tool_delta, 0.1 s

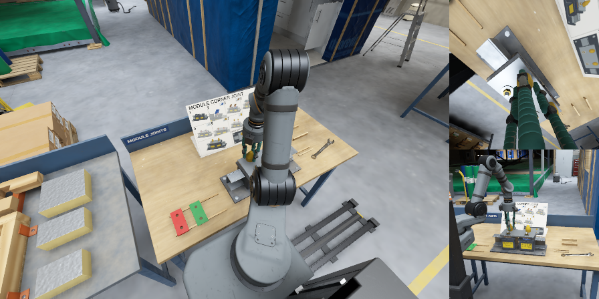R 120 669 543, -1 100 1, -54 -1 84, 39. Base. Camera 1637, 0 76 66, 100 0 0

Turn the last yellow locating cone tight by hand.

R500500500500500554490 B500500500
